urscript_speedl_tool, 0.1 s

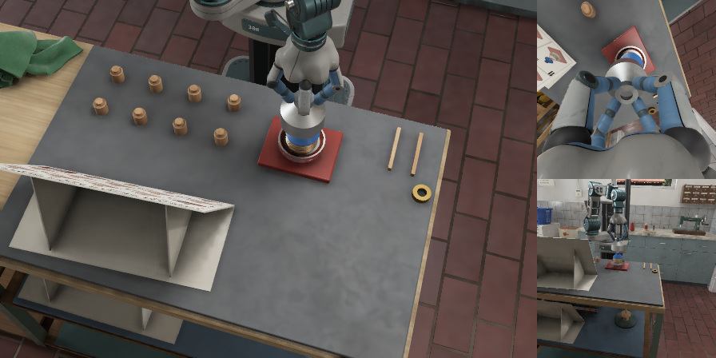R 71 1011 758, 0 100 -1, 100 0 -7, 33, tips 0 -26 157, 26 0 158, 0 26 157, -26 0 157. Base. Camera 1238, 0 87 50, 100 0 0

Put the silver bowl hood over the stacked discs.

speedl(in_tool([0.012, 0.005, 0.160, 0.00, 0.00, 0.00]), a=5)
rq_move(226)
set_thumb([0.000, 0.000, 0.000])
set_index([0.000, 0.000, 0.000])
set_middle([0.000, 0.000, 0.000])
set_ring([0.000, 0.000, 0.000])
set_base([0.000, 0.000, 0.00])
